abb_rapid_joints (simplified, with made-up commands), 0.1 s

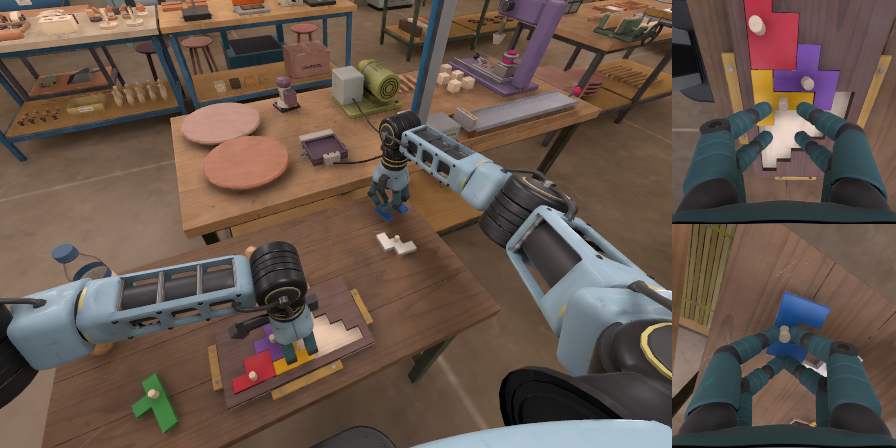R joints 64 37 -61 50 -114 86 -22, 593 -359 53, 0 0 -100, -86 -51 0, 6, tips 18 -10 130, 19 12 130, -19 5 128, -19 -6 128. L joints 74 13 -97 105 -108 84 96, 343 -33 54, 0 0 -100, 100 4 0, 25, tips 19 20 131, 19 -21 131, -19 -21 131, -19 20 131. Torso joints 575. Base. Camera 127 -30 605, 61 -24 -75, -37 -93 0
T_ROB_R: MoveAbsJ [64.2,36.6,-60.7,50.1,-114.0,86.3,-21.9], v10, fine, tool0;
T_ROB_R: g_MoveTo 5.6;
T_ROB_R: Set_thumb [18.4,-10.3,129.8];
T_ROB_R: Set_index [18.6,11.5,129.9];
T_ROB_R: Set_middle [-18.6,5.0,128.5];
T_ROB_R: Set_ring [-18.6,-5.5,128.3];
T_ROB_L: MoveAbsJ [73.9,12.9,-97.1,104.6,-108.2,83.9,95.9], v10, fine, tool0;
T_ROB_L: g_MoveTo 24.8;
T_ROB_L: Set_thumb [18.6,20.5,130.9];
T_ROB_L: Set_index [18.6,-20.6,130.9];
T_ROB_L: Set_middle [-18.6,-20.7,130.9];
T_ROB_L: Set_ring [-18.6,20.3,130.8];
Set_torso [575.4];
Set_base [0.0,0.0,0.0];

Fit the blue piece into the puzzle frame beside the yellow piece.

T_ROB_R: MoveAbsJ [62.4,43.0,-60.9,66.1,-111.9,90.0,-26.5], v800, fine, tool0;
T_ROB_R: g_MoveTo 0.0;
T_ROB_R: Set_thumb [18.4,3.6,123.0];
T_ROB_R: Set_index [18.6,-11.5,117.9];
T_ROB_R: Set_middle [-18.6,-12.9,118.4];
T_ROB_R: Set_ring [-18.6,12.4,118.3];
T_ROB_L: MoveAbsJ [75.6,18.9,-95.9,110.5,-106.7,85.1,95.0], v300, fine, tool0;
T_ROB_L: g_MoveTo 26.5;
T_ROB_L: Set_thumb [18.6,21.2,130.9];
T_ROB_L: Set_index [18.6,-21.6,130.8];
T_ROB_L: Set_middle [-18.6,-21.8,130.8];
T_ROB_L: Set_ring [-18.6,21.4,130.8];
